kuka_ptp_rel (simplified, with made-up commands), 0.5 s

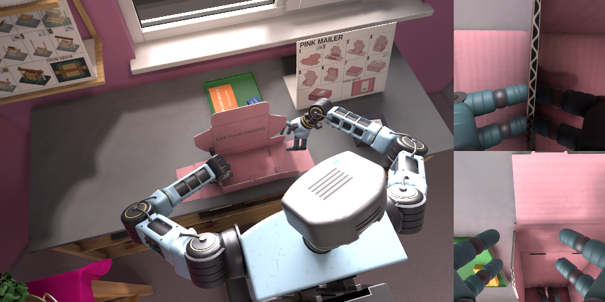R joints 48 45 -67 85 -97 67 29, 486 -164 820, -2 40 -92, -100 -2 1, 59, tips 19 -38 120, 19 38 120, -19 38 120, -19 -38 120. L joints 46 43 -82 106 -140 72 -21, 430 149 779, 23 0 -97, 2 -100 0, 0, tips 19 6 106, 19 -7 105, -19 -6 107, -19 6 107. Torso joints 738. Base. Camera -7 205 1956, 41 -9 -91, -24 -97 -1

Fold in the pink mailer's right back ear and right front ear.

R: PTP_REL {A1 -1.82, A2 0.30, A3 -1.87, A4 5.79, A5 0.87, A6 1.92, A7 -7.72}
R: GRIP(59.2)
L: PTP_REL {A1 0.01, A2 0.01, A3 0.01, A4 -0.07, A5 0.06, A6 -0.06, A7 -0.07}
